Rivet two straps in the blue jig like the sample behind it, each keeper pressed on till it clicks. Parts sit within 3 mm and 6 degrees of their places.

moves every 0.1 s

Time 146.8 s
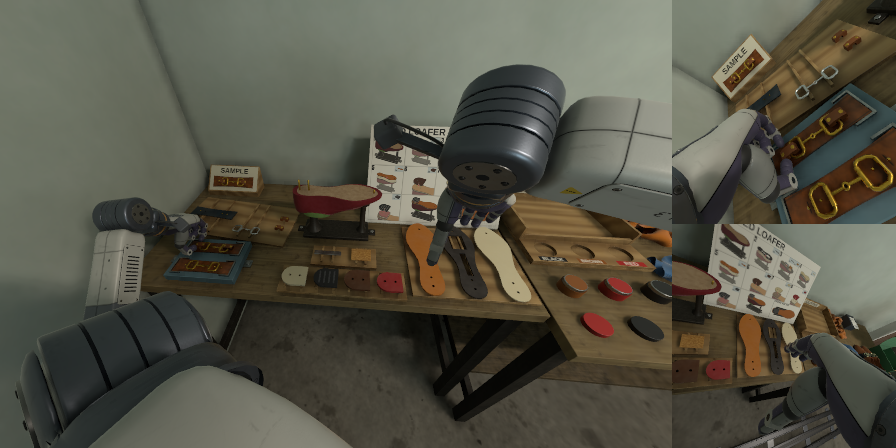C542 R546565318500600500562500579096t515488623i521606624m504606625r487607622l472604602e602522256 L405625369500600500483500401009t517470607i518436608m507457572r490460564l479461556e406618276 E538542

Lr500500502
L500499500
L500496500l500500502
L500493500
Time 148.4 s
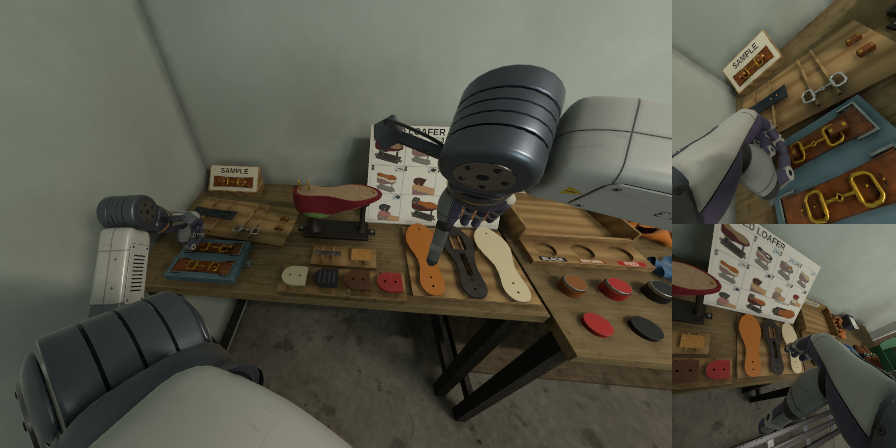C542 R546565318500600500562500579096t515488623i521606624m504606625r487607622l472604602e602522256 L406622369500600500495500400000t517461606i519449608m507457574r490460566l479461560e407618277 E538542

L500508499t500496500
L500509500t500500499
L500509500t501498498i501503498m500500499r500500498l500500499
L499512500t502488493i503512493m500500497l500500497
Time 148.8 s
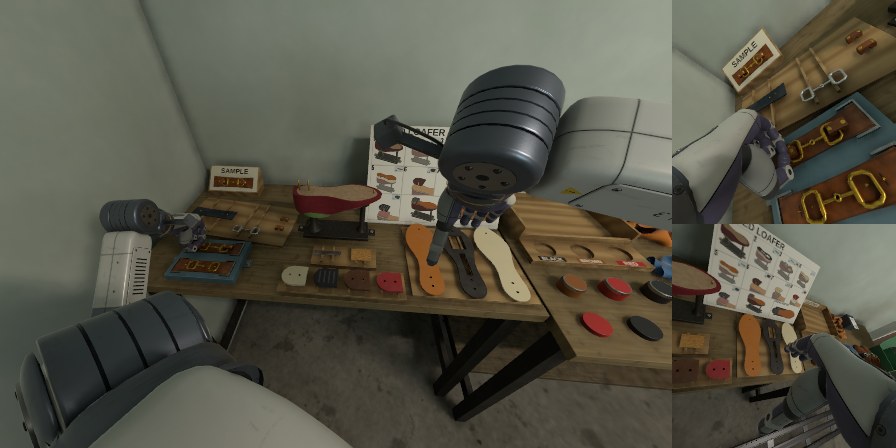C541 R546565318500600500562500579096t515488623i521606624m504606625r487607622l472604602e602522256 L406624369500600501495501400000t517460605i520449606m507457573r490460565l479461559e408619276 E538542

L499515499t504478485i505520485r500500497
L499517499t505474480i506524480m500500497r500500497l501500497
Lm500500497r500500497
Lm500500497r500500497l501499498
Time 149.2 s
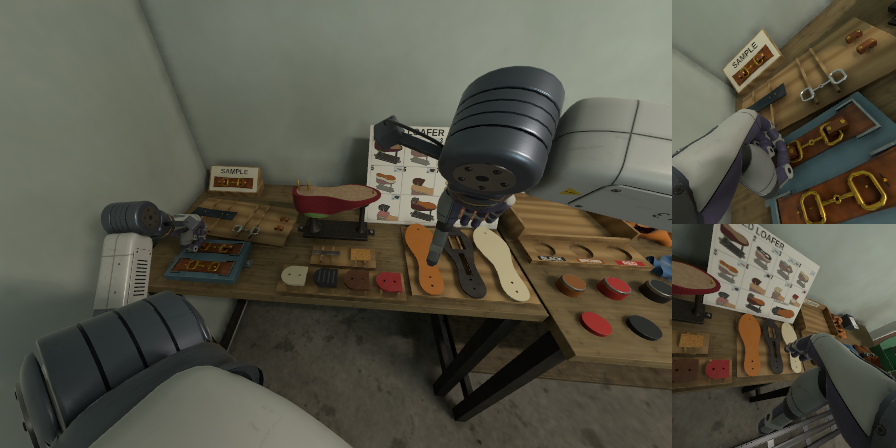C541 R546565318500600500562500579096t515488623i521606624m504606625r487607622l472604602e602523257 L406624370500600502495502400000t517459604i520449606m507457569r490460562l479461556e408620276 E538542

Lm500500497r500500497l500500498
L499516498497500500500m500500497l500500498
Lm500500497r500499497l500500498
L499511499t504477483i505522483m500500499r500499499
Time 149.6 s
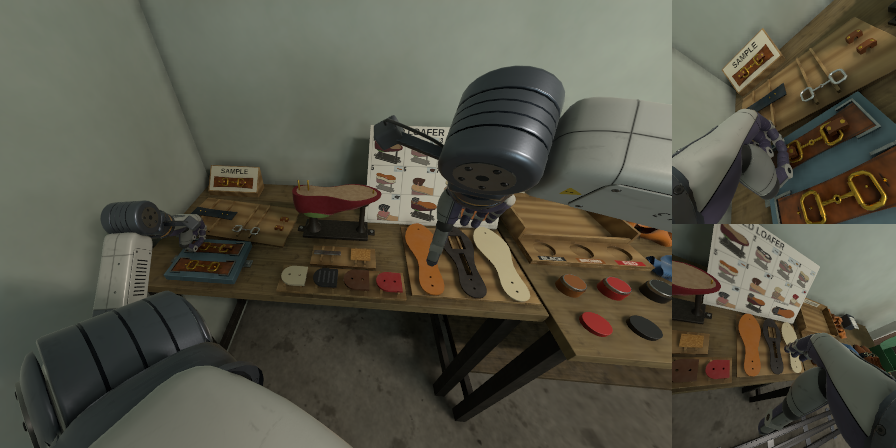C541 R546565318500600500562500579096t515488623i521606624m504606625r487607622l472604602e602523256 L406624370500600502495502400000t517459604i520449606m507457566r490460558l479460553e408620276 E538542

L499503499t502490493i502509494m499500502r500500502l500500502
L504493502498502500500t501505500i499492500m499500507r500500504l500501506
L514482508498504500500t500513503i498486502
L526479516499507500500r500500502
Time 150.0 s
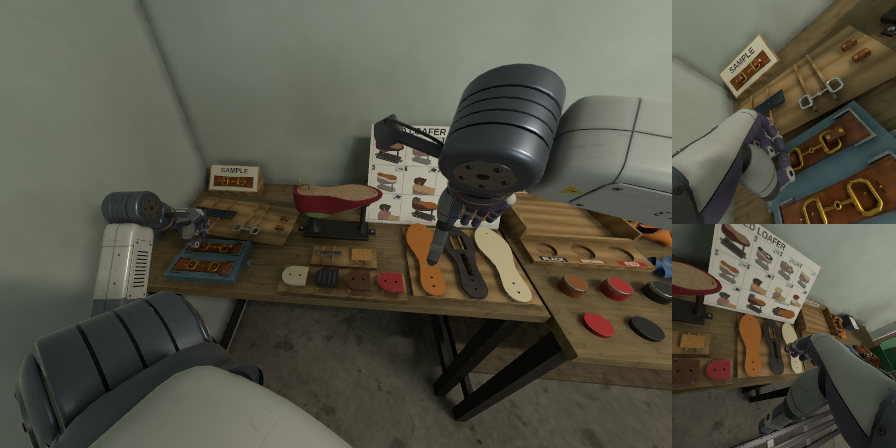C542 R546565318500600500562500578096t515488623i521606624m504606625r487607622l472604602e602522256 L410619371500600499491499400003t518466606i518440607m506457572r490460562l478461558e407618279 E538542

L537488524499509500500m500500502r500500502l500500502
L543498529499511500500t500503499m500500502r500500502
L545501530499512500500t500500499r500500502
L545501530499512500500t500500499r500500502l501500500
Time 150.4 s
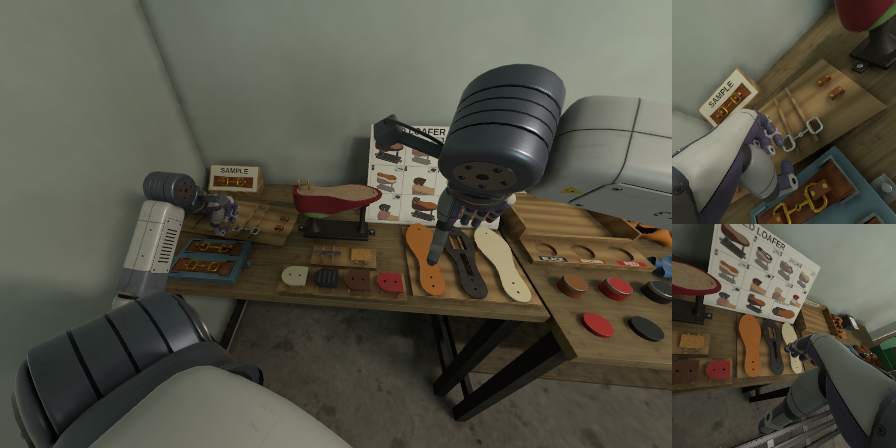C542 R546565318500600500562500578096t515488623i521606624m504606625r487607622l472604602e602522255 L428618382499600498476497403010t517471606i518435608m506457574r490460565l478461560e407614291 E538542

L545500529499511499500
L545500529499511499500
L546500530499512499500
L544501529499512500500
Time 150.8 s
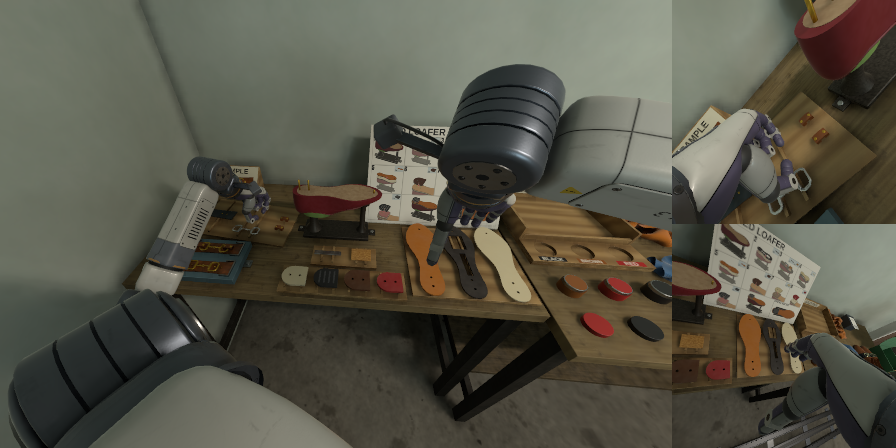C542 R546565318500600500562500578096t515488623i521606624m504606625r487607622l472604602e602522256 L446618394499600495460495408010t517471606i518435608m506457574r490460566l479461559e410608306 E538542

L541501527499511500500
L533504521500508499500
L520509513500505499500
L509510506
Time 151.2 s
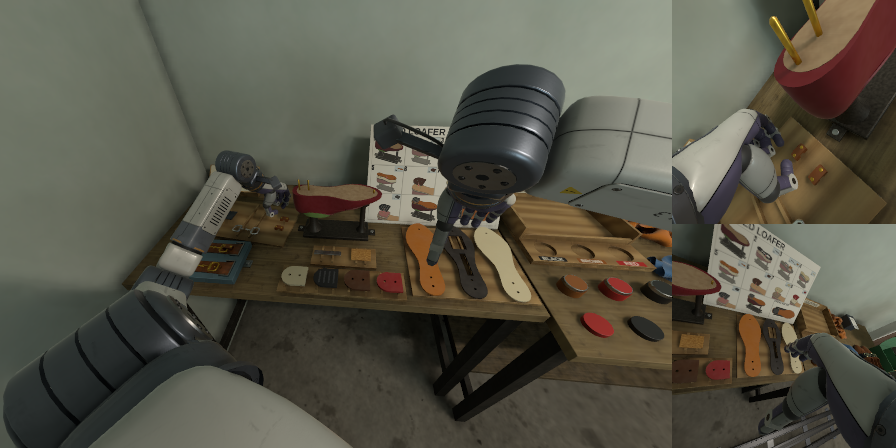C542 R546565318500600500562500578096t515488623i521606624m504606625r487607622l472604602e602522256 L458621402498600494451494413010t517471606i518435608m506457574r490460566l479461559e414604316 E538542

L503506502
hold
hold
hold
L500506500
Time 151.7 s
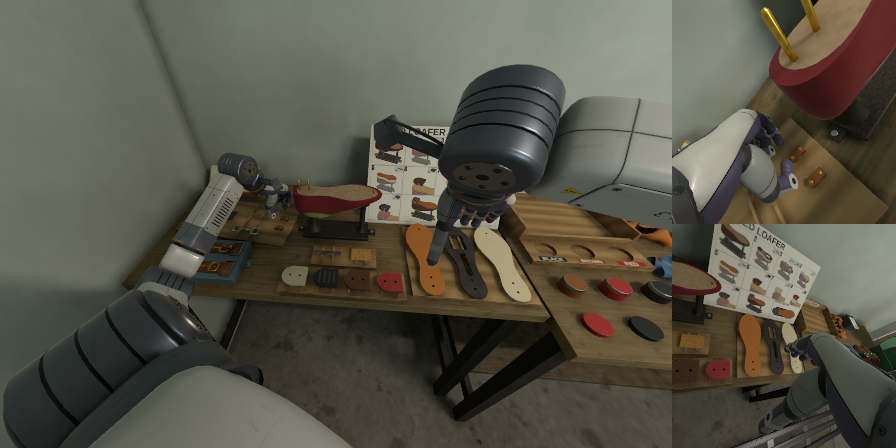C542 R546565318500600500562500579096t515488623i521606624m504606625r487607622l472604602e602522256 L458621402499600495451495413010t517471606i518435608m506457574r490460566l479461559e415605316 E538542

L499512500
L499514500
L500512500
L500512500
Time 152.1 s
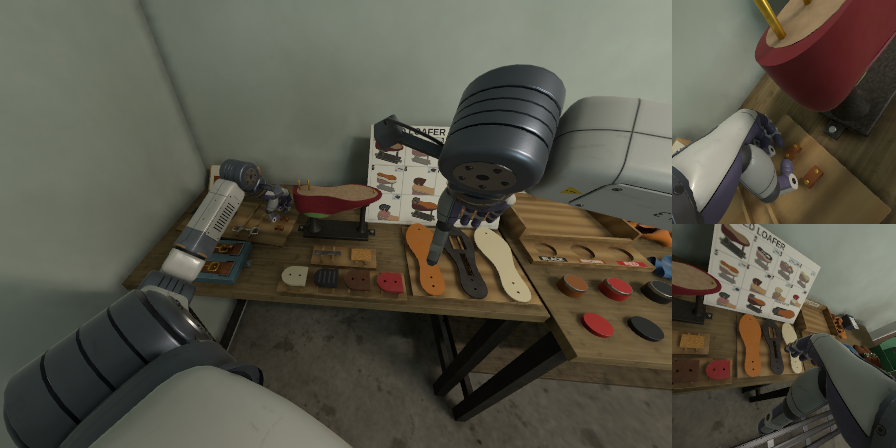C542 R546565318500600500562500579096t515488623i521606624m504606625r487607622l472604602e602522256 L458626402499600495451495413010t517471606i518435608m506457574r490460566l479461559e416607315 E538542

L500510500
L500506500
hold
hold
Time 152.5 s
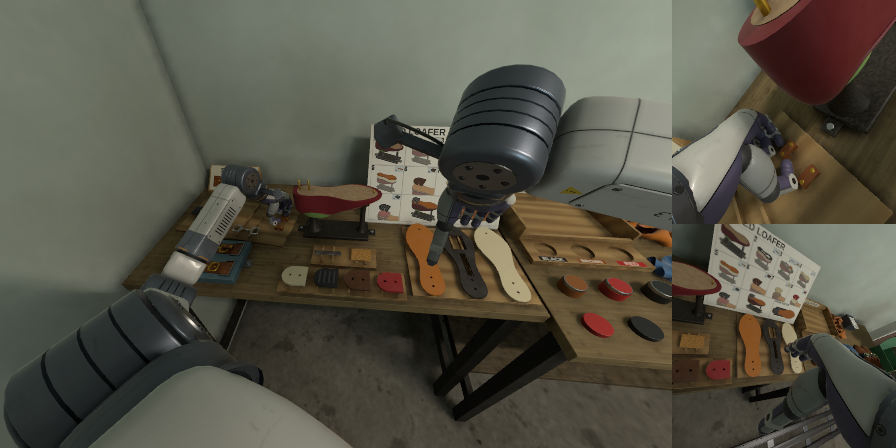C542 R546565318500600500562500578096t515488623i521606624m504606625r487607622l472604602e602522256 L458629402499600495451495413010t517471606i518435608m506457574r490460566l479461559e416608314 E538542

Lt500495500i500505500
hold
L500500500i501505500
Li501505500
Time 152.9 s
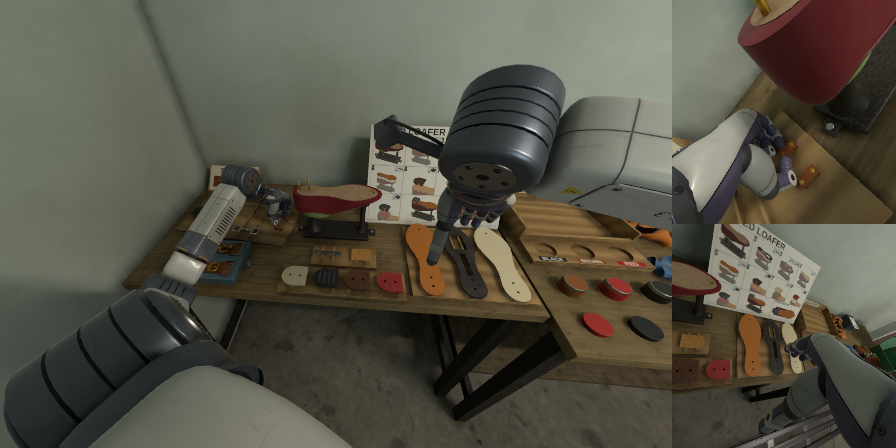C542 R546565318500600500562500579096t515488623i521606624m504606625r487607622l472604602e602522256 L458629402499600495451495413004t517467606i518439608m506457574r490460566l479461559e416608314 E538542

Lt500499500i501506500
Lt500502500i500501499
Lt500499498i500502497m500500499r500500499l500500499
Lt501497497i500502497m500500497r500500497l500500497
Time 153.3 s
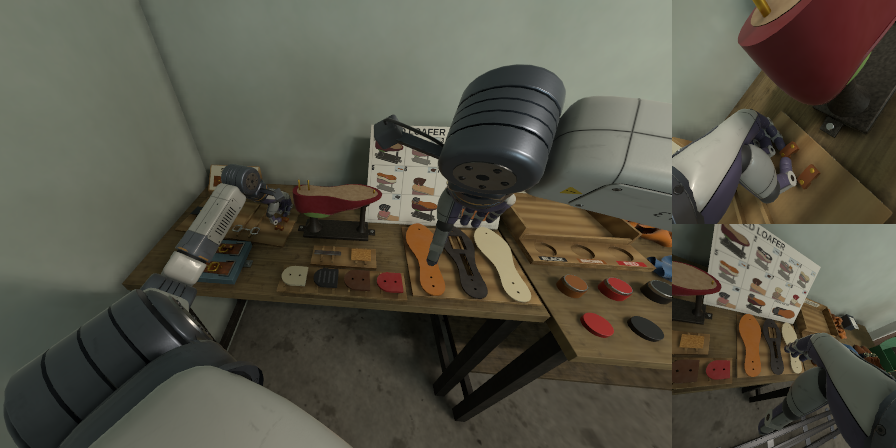C542 R546565318500600500562500579096t515488623i521606624m504606625r487607622l472604602e602522256 L458629402499600495451495413003t517467606i518442607m506457573r490460565l479461559e416608314 E538542

Ll501500497
Lt501496499i501504499m500500497r500500497
Lm500500497r500500497l501499497
Lm500500497
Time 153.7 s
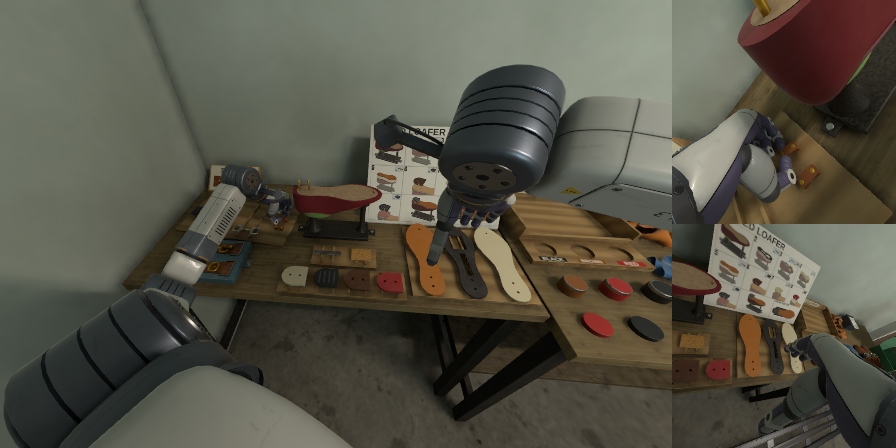C542 R546565318500600500562500579096t515488623i521606624m504606625r487607622l472604602e602522256 L458629402499600495451495413002t518466606i519442608m506457569r490460561l479460555e416608314 E538542

Li500505499m500500497r500500497l500500498
Lt500496498i500505498m500500497r500500497l500500498
L500495500
L500487500m500500497r500499498l500499498
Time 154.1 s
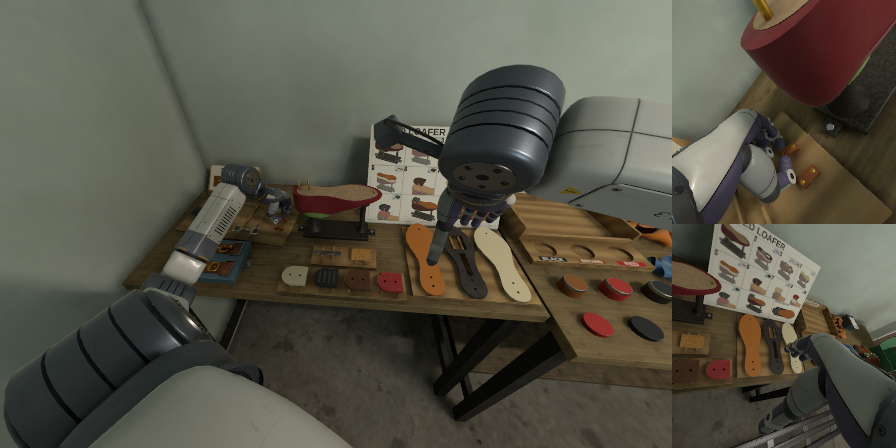C542 R546565318500600500562500579096t515488623i521606624m504606625r487607622l472604602e602522256 L458628402499600495451495413001t518466606i518443608m506457566r491460558l479460553e416607314 E538542

L495478496
L486473487500498500500
L475478477500495500500m500499498r499499499l500499499e487502484
L466488469500494500500
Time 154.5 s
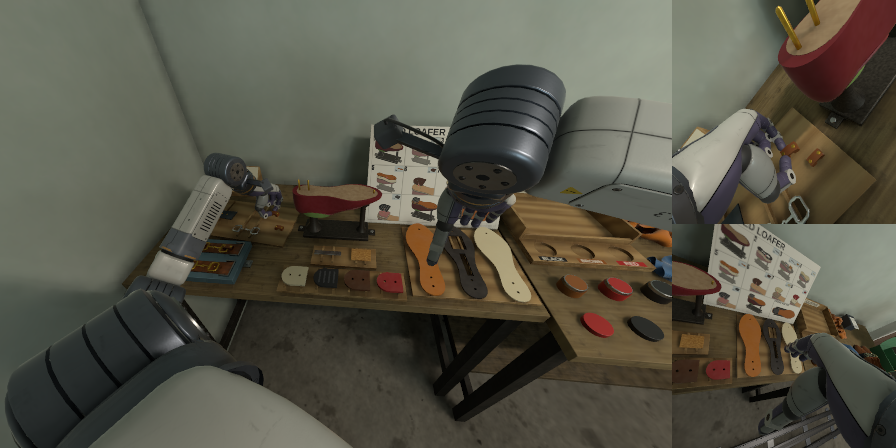C542 R546565318500600500562500579096t515488623i521606624m504606625r487607622l472604602e602522256 L451618396499600495455495411002t518466606i518443608m506456563r490459557l479459551e412606312 E538542

L461498465499493500500
L459501463499493501500m500499500r500498499
L459501463499493501500
L458500462499493501500
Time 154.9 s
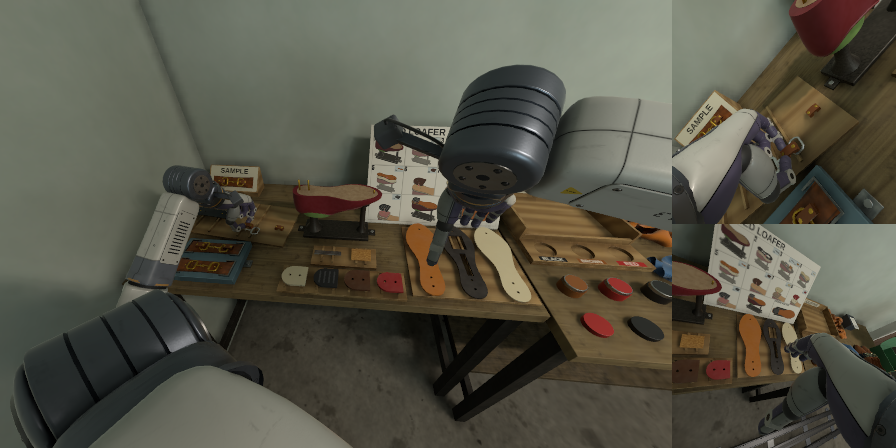C542 R546565318500600500562500579096t515488623i521606624m504606625r487607622l472604602e602522256 L434618381499600495464495407002t518466606i518443608m506455563r490457556l478459551e406611296 E538542

L459500463499493501500
L459501462499492501500
L459501462499492501500
L459500463500493500500
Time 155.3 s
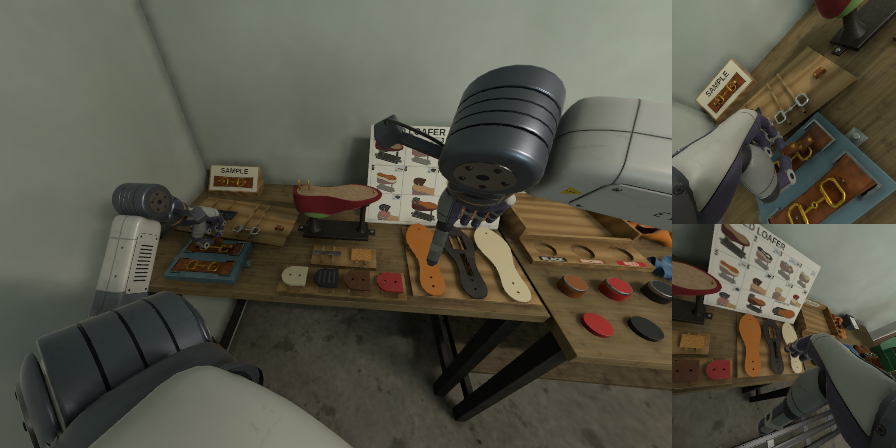C542 R546565318500600500562500579096t515488623i521606624m504606625r487607622l472604602e602522256 L417618365499600494474494404002t518466606i518443608m506455563r490457556l478459551e405615281 E538542

L461500465500494500500
L465501468499494501500
L473504476499495501500
L484509485499497501500
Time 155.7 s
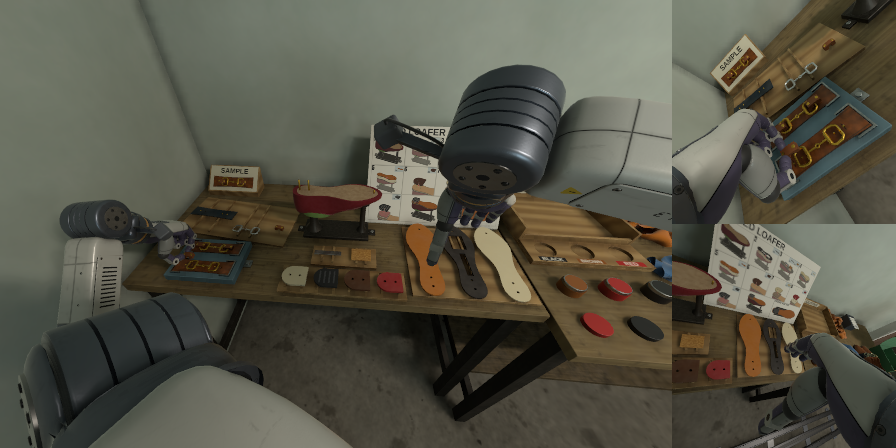C542 R546565318500600500562500579096t515488623i521606624m504606625r487607622l472604602e602522256 L404619354499600494482494402002t518466606i518443608m506455563r490457556l478459551e405617269 E538542

L493509493
L498505498
hold
hold
hold
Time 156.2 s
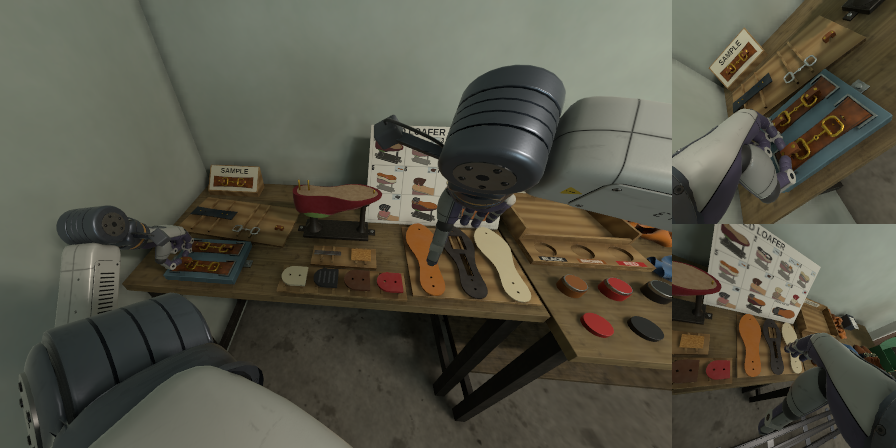C542 R546565318500600500562500578096t515488623i521606624m504606625r487607622l472604602e602522256 L403621352499600494482494402002t518466606i518442608m506455563r490457556l478459551e405618266 E538542

L499503501500501499500
L499506501
L499507501500501499500
L500506500
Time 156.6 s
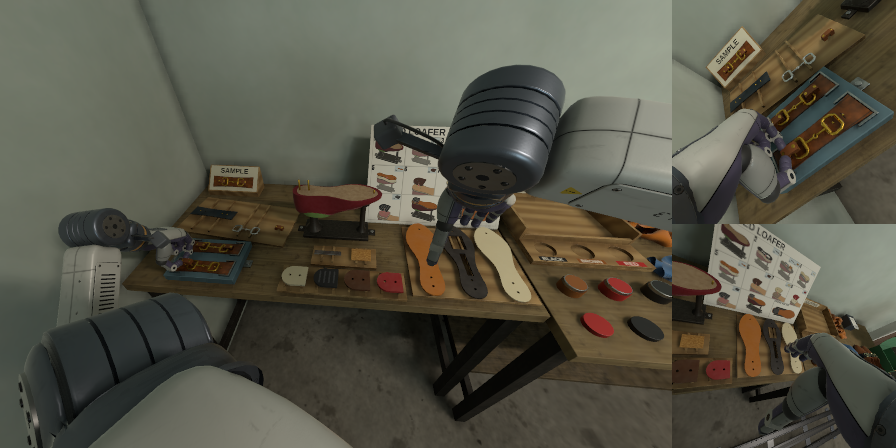C542 R546565318500600500562500579096t515488623i521606624m504606625r487607622l472604602e602522256 L403623353500600494481494402002t518466606i518442608m506455563r490457556l478459551e406618266 E538542

L500505500
L500505500t500497499i501504498
Lt500499499i500501499
Lt500501500i500499500
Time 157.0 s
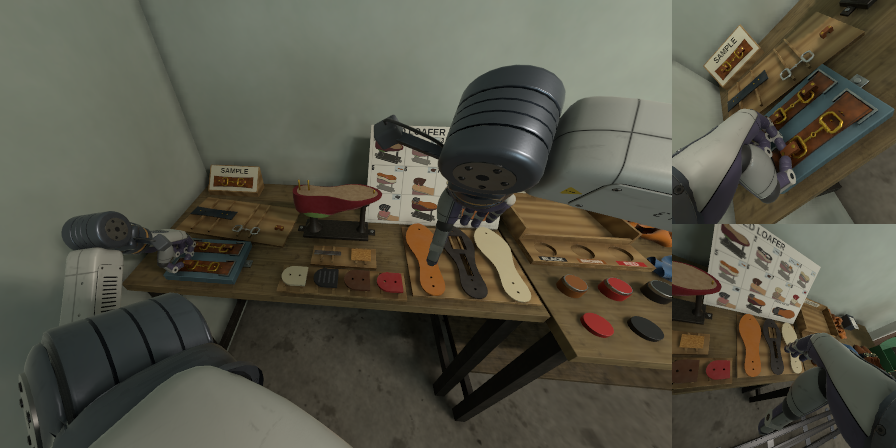C542 R546565318500600500562500579096t515488623i521606624m504606625r487607622l472604602e602522256 L403625353500600494481494402003t518466606i518442608m506455563r490457556l478459551e407618265 E538542

L500500500t500503500i499497500
Lt500505500i499495500
hold
Lt500501500i500496500m500501504r500501504l500500502
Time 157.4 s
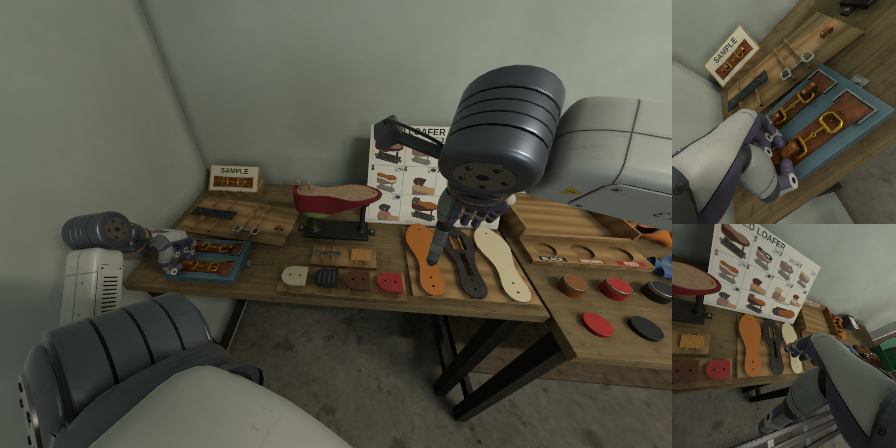C542 R546565318500600500562500579096t515488623i521606624m504606625r487607622l472604602e602522256 L403625353500600494481494402010t518471606i518437608m506455563r490457556l478459551e407619265 E538542

Lm500500506l500501503
Lm500500506r500502507l501502506
Li500500499m500500506
Lm500501505r500499503l500500503
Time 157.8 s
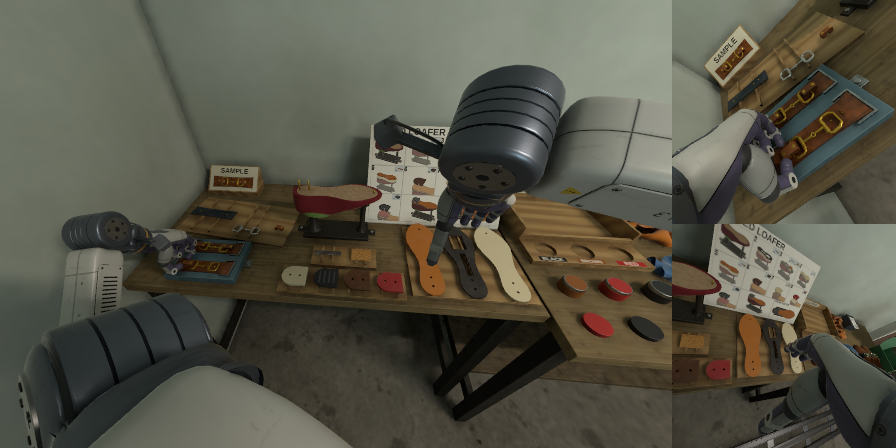C542 R546565318500600500562500579096t515488623i521606624m504606625r487607622l472604602e602522256 L403625353500600494481494402010t518470606i518435608m506456571r490459563l479461557e407619265 E538542

Lm500501504r500500502l500500502
Lr500500502l500500502
hold
L500498500r500501501
L500495500r500501501
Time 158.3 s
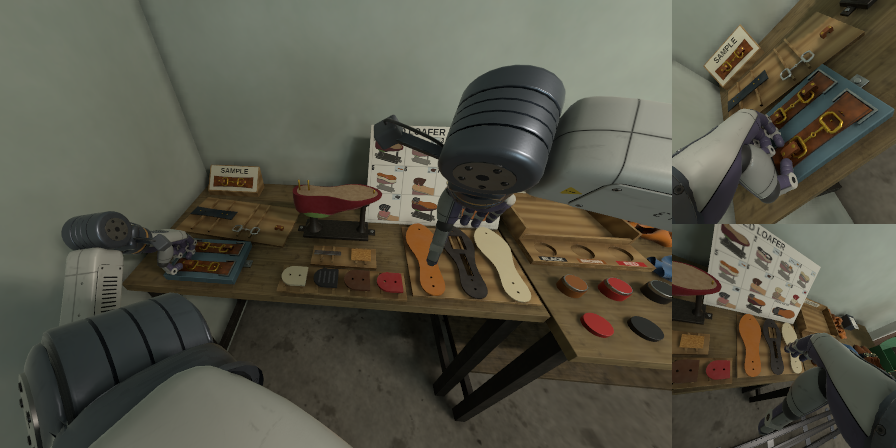C542 R546565318500600500562500579096t515488623i521606624m504606625r487607622l472604602e602522256 L403625353500600494481494402009t518470606i518436607m506456574r490459565l479461559e406618265 E538542

L500492500
L500491500
L501493500501499500500t500495500i500504500
L502496500502498500500
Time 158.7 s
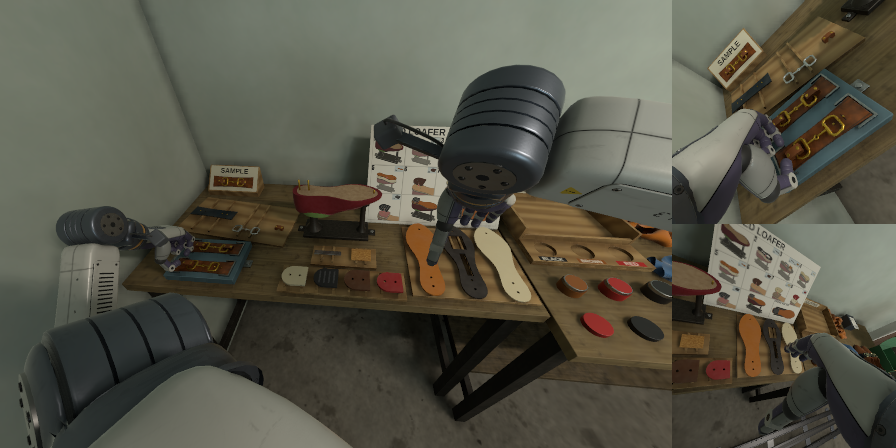C542 R546565318500600500562500579096t515488623i521606624m504606625r487607622l472604602e602522256 L403621353500600494481494402008t518469606i518436607m506456574r490460566l479460559e405618266 E538542

L502499500502496500500i500504500
L502500499502495500500i501505500
L503501499502495500500
L503501499502495500500t500503500i501505500
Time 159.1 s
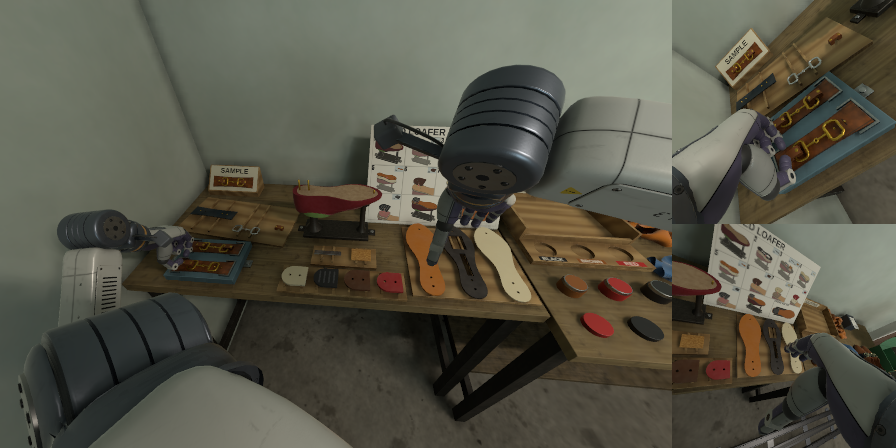C542 R546565318500600500562500578096t515488623i521606624m504606625r487607622l472604602e602522256 L404621353500600497487497401001t518465606i519442608m506456574r490460566l479460559e408619265 E538542

L502501499502495500500t500504500i500505500
L502500500502495500500i500505500
L502502500502496500500i500505500
L501505500t500492497i501505496m500500499r500500499
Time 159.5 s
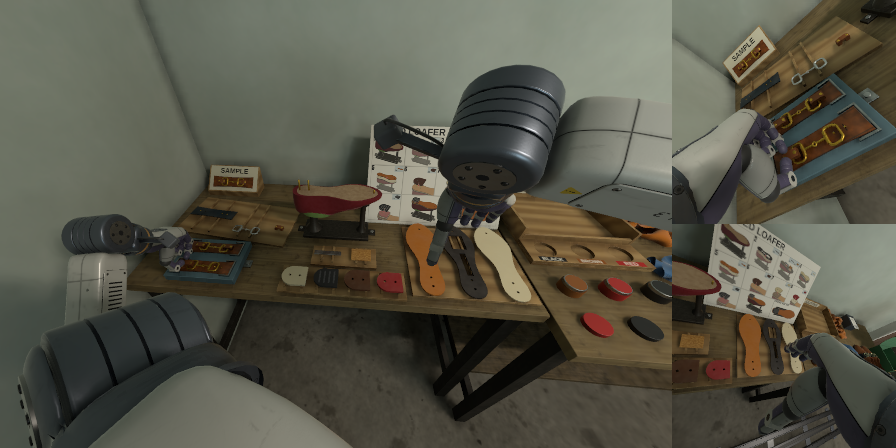C542 R546565318500600500562500579096t515488623i521606624m504606625r487607622l472604602e602522256 L405622353500600500494500400002t518469606i519447608m506456574r490460566l479460559e410621263 E538542

L500508499t500496500i500502500m500500501r499500500
L499508500t500496501m500500501
L499509500t500498502r500500501
L499510499t500496500
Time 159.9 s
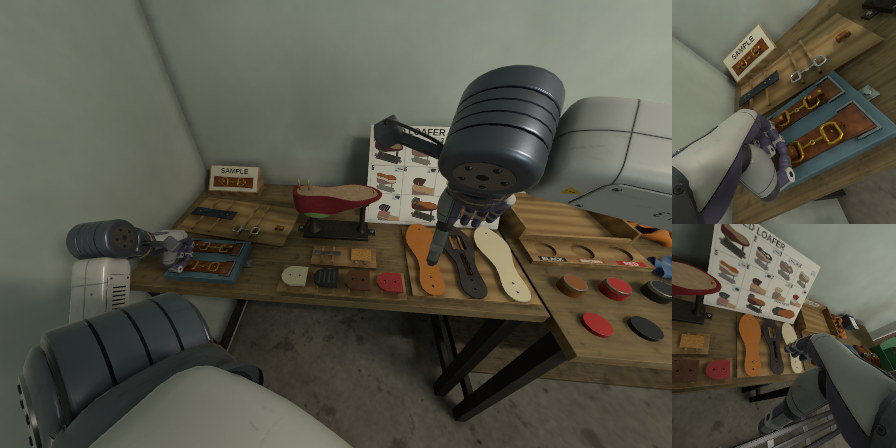C542 R546565318500600500562500579096t515488623i521606624m504606625r487607622l472604602e602522256 L405624353500600501494501400000t517464606i520450607m506457574r490460566l478460559e411622262 E538542

L499513499
L499516500t500496501
L499516500498500500500
L498516500
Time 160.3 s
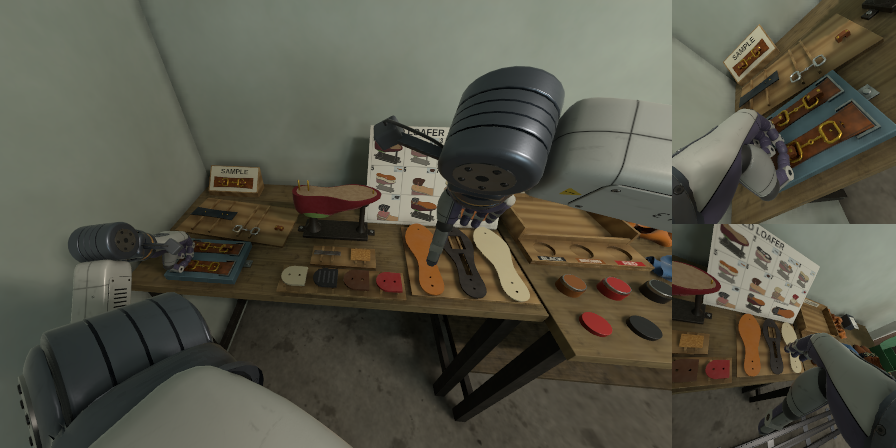C541 R546565318500600500562500579096t515488623i521606624m504606625r487607622l472604602e602523257 L404624353500600502494502400000t517461605i520449606m506457574r490460566l479460559e411622262 E538542

hold
hold
L499507500t501512501i498484502
L500497502t501514502i498481502
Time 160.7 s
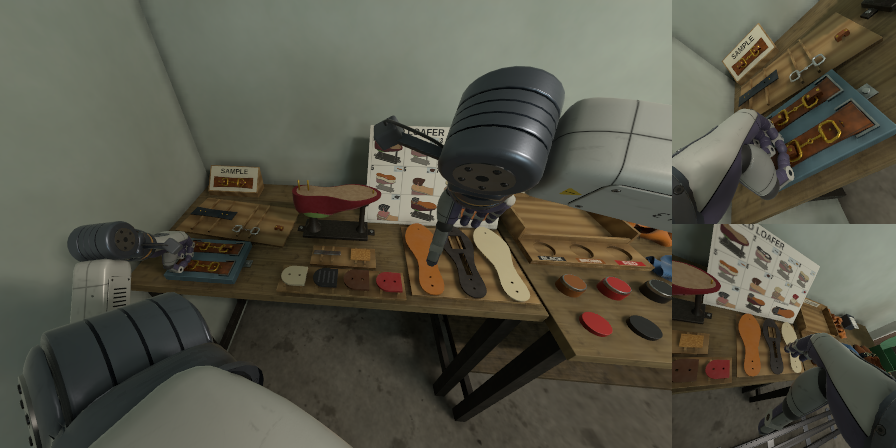C541 R546565318500600500562500579096t515488623i521606624m504606625r487607622l472604602e602523256 L405624353500600501494501400000t517464605i519444606m506456574r490460566l479460559e411622262 E538542

L510487509499501500500t501516502i497479502
L522478516500502500500t500506501i498490501
L535483524500502500500t500499500i500502500
L542493530500503500500t500496499i501506500
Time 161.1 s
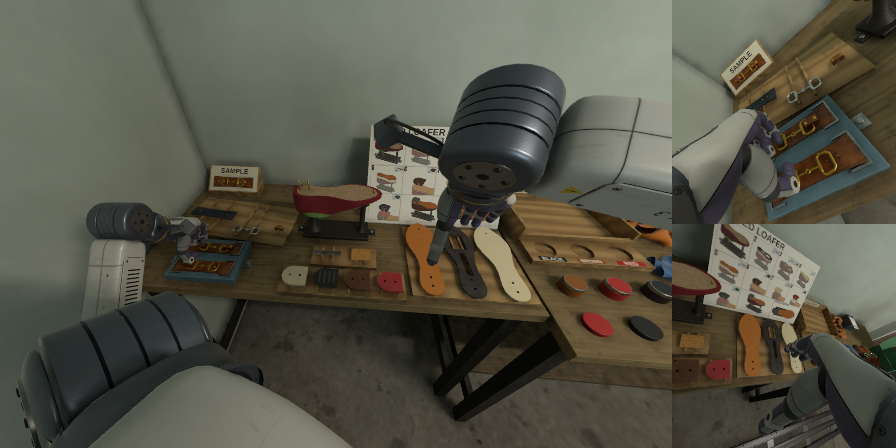C542 R546565318500600500562500578096t515488623i521606624m504606625r487607622l472604602e602522256 L415618360500600500492500400015t518474607i517431608m506456574r490460566l479460559e409620270 E538542

L546500534500503500500
L546501534500503500500e507499537
L547501533500503500500i500501500
L546500532500503500500
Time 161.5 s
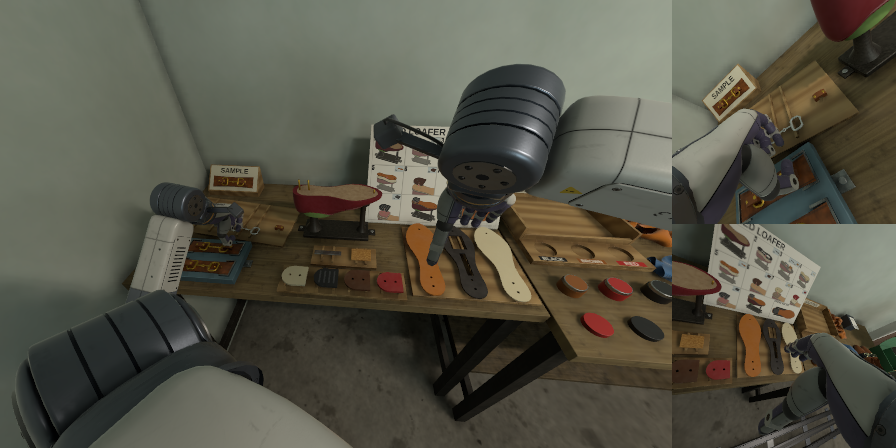C542 R546565318500600500562500578096t515488623i521606624m504606625r487607622l472604602e602522256 L435618373499600500488500401011t518471606i518434608m506456574r490460566l479460559e411619285 E538542

L546500532500503499500
L545501533500503499500
L543501531501503499500
L539501528501502500500
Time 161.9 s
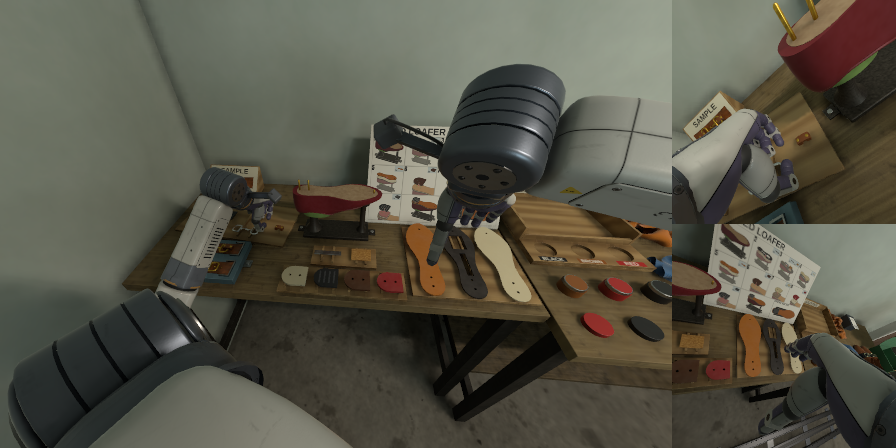C542 R546565318500600500562500578096t515488623i521606624m504606625r487607622l472604602e602522256 L453618386500600500484500401011t518471606i518435608m506456574r490460566l479460559e416616301 E538542

L528506519
L516510511500501499500
L506509504
hold
